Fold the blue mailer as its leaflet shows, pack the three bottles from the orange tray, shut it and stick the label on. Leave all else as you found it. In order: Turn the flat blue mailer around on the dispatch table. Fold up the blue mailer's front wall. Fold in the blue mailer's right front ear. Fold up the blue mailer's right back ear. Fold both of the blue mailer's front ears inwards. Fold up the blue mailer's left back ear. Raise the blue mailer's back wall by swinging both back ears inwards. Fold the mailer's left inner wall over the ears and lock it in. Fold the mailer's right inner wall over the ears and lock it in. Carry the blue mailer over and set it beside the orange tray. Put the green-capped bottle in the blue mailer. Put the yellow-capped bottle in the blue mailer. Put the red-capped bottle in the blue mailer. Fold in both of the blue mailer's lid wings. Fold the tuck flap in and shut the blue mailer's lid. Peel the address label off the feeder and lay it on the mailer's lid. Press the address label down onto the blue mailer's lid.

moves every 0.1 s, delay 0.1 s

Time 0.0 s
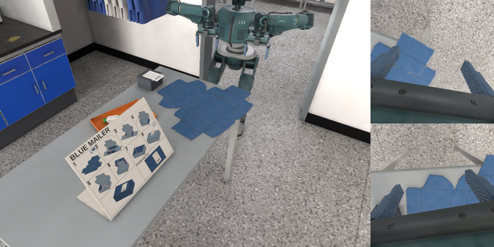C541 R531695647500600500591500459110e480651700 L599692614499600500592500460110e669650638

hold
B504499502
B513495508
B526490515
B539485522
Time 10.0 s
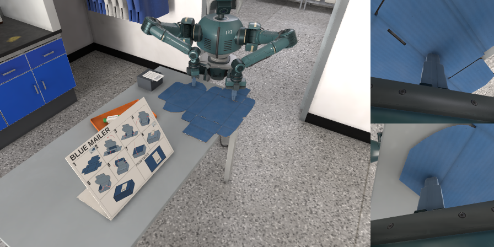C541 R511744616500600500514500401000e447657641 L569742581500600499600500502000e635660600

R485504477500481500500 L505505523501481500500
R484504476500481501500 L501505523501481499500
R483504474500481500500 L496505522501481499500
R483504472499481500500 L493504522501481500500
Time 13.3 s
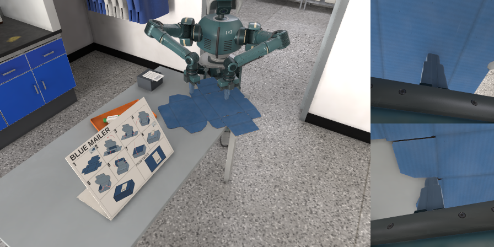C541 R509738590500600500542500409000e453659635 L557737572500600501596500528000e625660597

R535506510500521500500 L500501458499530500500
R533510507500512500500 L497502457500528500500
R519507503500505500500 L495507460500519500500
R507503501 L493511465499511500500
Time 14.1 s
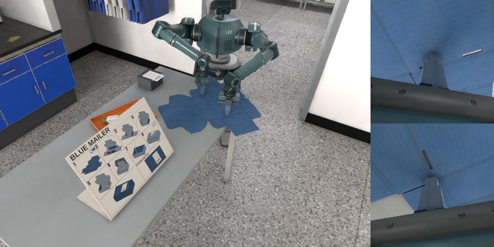C541 R523744593500600500516500401000e464658628 L555742545500600500598500480000e612673592

R499504499 L500506501
hold
hold
R500504500500497500500 L505506505501497499500
R500504501500494500500 L512505511501493499500
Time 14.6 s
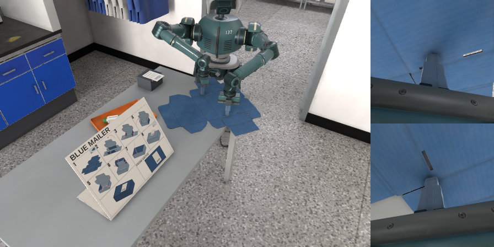C541 R523744593500600500517500401000e464659628 L555742545499600499598500481000e612673592

R500505502501489500500 L519505518501489500500
R500505501501485500500 L523505523501485500500
R496505499500483500500e498503500 L522505525501483499500e527489507
R491505495500482500500 L517505523501482499500e521489507
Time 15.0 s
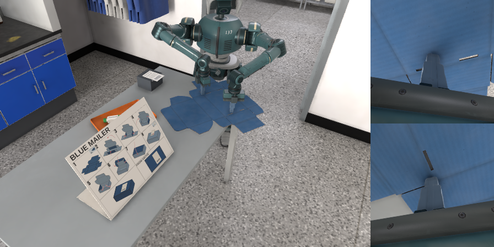C541 R524744594500600500534500406000e464660627 L563742552499600499600501499000e622670594

R484505491500481500500 L510505522501482499500
R479504487500481500500 L504505519501482500500
R476504482500482501500 L498505516502482500500
R475504477500482501500 L494505512502482499500
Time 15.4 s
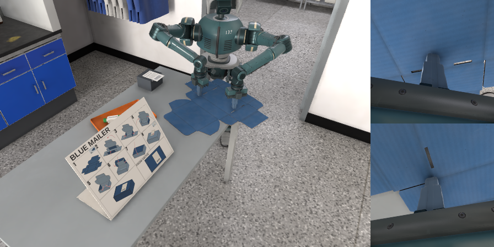C541 R517744590501600500558500419000e460661629 L566742560499600499597501525000e629666596

R475504474500483500500 L491505510501482499500
R476504473500484500500 L488505508501483500500
R477504472500483500500 L487505506501484500500
R478504470500483500500 L486505505501484500500
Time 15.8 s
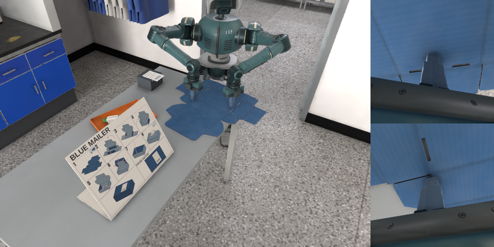C541 R507744579500600500577500436000e457666629 L562742564500600500587500550000e627665596

R479504469500484500500 L485505504500484500500e485497498
R481504469499484500500 L484505503500484500500e484495499
R483504469499485500500 L484505501501484500500e484499498
R485504467500485500500 L483505500501485500500
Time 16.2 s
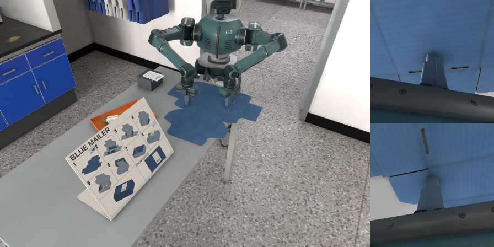C541 R499744567500600500590500456000e458670627 L556742565500600499573500569000e621663595

R486504467500485500500 L484505497500486500500
R488504467500486500500 L484505496500486500500
R491504473499489500500 L486505496500489500500
R494504480499492500500 L489505496500492500500
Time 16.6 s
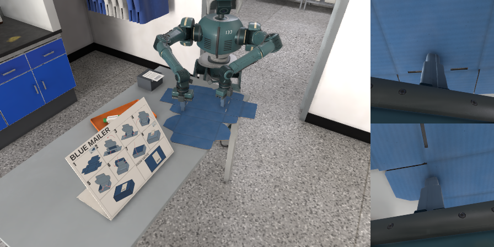C541 R493744553500600501597500476000e465676622 L550742564500600500557500582000e614663595

R496504489
hold
hold
R502504496500498500500 L501505502500497500500
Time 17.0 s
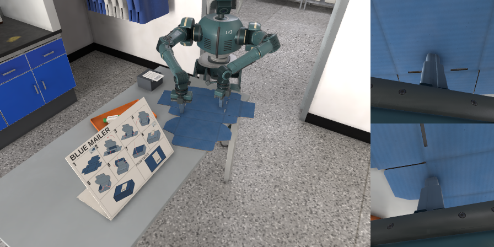C541 R492744550500600500598500481000e469678620 L548742563500600500553500585000e612664594

R506504494500496500500 L503505504500495500500
R508504494500495500500 L504505505501495500500
R509504495500495500500 L505505506501495500500
R507504496500496499500
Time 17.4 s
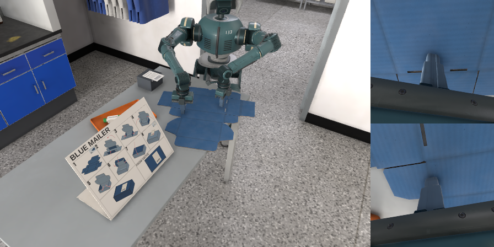C541 R494744548499600500599501486000e472679619 L549742564499600500547501588000e613663595

R504504498500498499500
hold
hold
R502498500 L501498501501500499540
R503492502500502500500 L503492499501501499540
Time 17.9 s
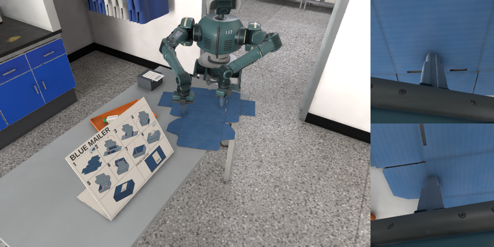C541 R495744547500600500599500488000e473679618 L549742565499600499546501589000e614662595

R508487518500511500500e484481508 L510487489500510500540
R514486535500521500500 L518486479500519500540
R518490543500527500500 L520490476500524500540
R521495544500530500500 L516496478500526500540
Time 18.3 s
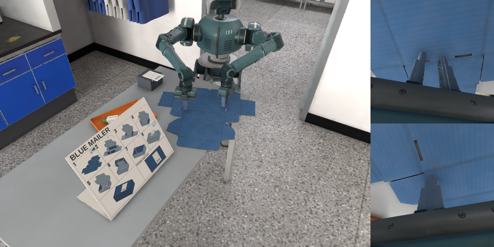C541 R499740555500600500596500473000e467672622 L554738560500600500558500581027e617662595

R523497543500531500500 L511499482500527500540
R524499542501531499500e493481510 L507500485500527500540
R526500541501532499500 L502500488500528500540
R529500539501532500500 L497501492500528500537
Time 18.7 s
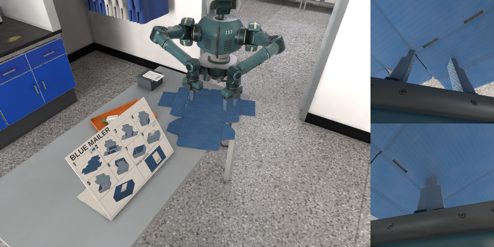C541 R509738573500600500574500433000e460664628 L559736552500600500585500552063e619666594

R532500537500531500500 L491501496500528500500e490503498
R533500536500531500500 L486500500500528500500
R534501534501531500500 L481500504500527500500
R537501532501532500500 L477501506500526500500
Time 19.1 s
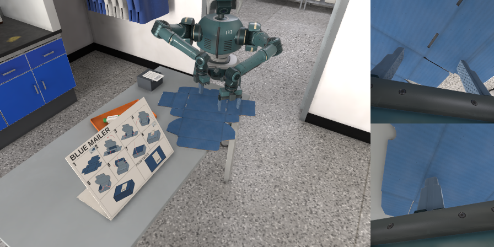C541 R521738588500600499541500409000e464656629 L556737550500600500599500517095e615668593

R538501529500530500500 L474504509500520500500
R538501528500528499500e532485497 L472508512500512500500
R537504526500521499500 L479508509500505500500
R535508522500512500500 L490504504
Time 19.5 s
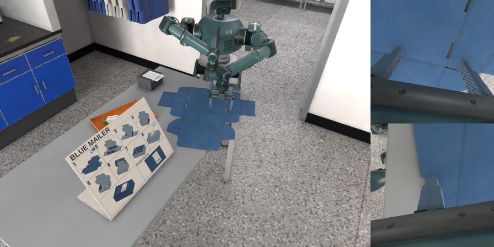C541 R539738603500600500491500400000e477650627 L544738554500600500598500482100e607670593

R526511515 L498504500
R511513506 L500508500
R502512501 L500510500
R500509500 L500510500
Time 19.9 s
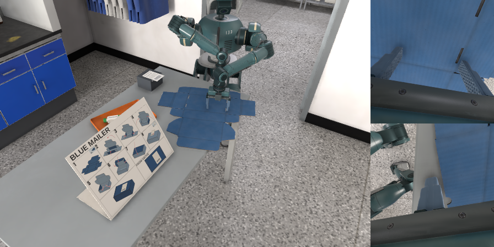C541 R550743609500600500481500402000e487650624 L542741555500600500598500481100e605672592

R500505499 L501506500
hold
hold
R498503494 L501511501
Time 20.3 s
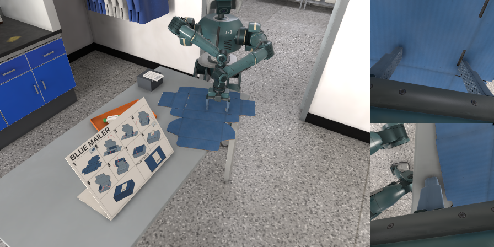C541 R550745609500600500481500402000e488651624 L542742555500600500598500481100e605673592

R497503489 L501515502
R496502487 L501516502
R497502489
R498500493
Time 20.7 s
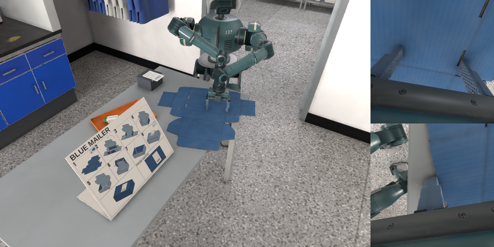C541 R549745607500600500481501402000e487652623 L542742555499600499598500481100e605673592

R498498493
R498495494
R498492494
R498488493
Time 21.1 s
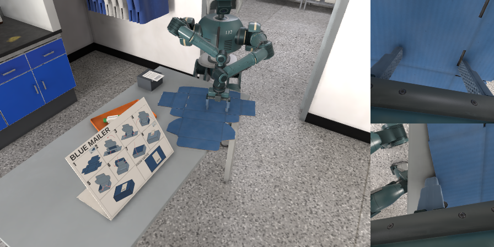C541 R549743607500600501481501402000e486652623 L542742555499600499598500481100e605673592

R498486492
R499490493
hold
R499498494
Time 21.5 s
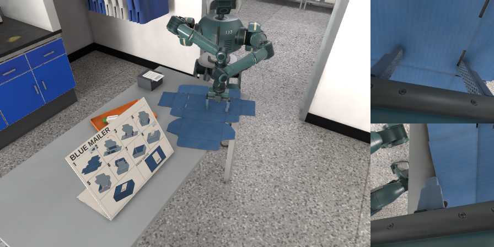C541 R549740606500600501481501402000e485651624 L542742555499600499598500481100e605673592

hold
R499497493
R498489490
R497481485
R495480479496500500500
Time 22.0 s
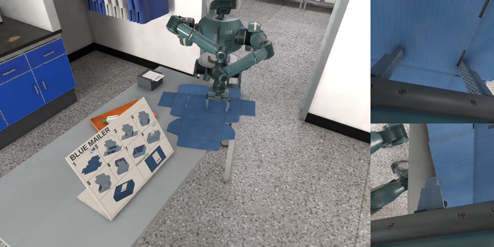C541 R549738606500600501481501402000e485650625 L542742555499600499598500481100e605673592

R493484475493500501500
R489492472488500502500e500486508
R484498469483501503500
R478503470481501504500
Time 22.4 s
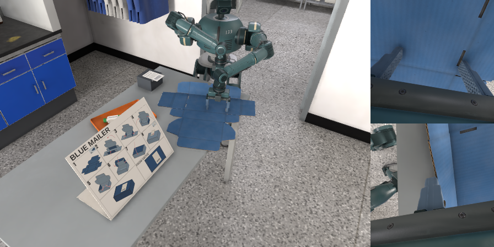C541 R546730597498599489481489402000e484646627 L542742555499600499598501481100e605673592

R476502476482500504500
R475502480484500503500
R475504481486501503500
R475506483489501503500
